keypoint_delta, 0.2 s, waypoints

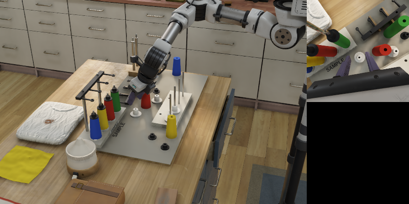R -78 812 1350, -35 89 28, 62 0 79, 44. Base. Camera 897, -1 52 85, 100 1 0

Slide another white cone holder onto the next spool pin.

R500511501499500500499500500 B500500500
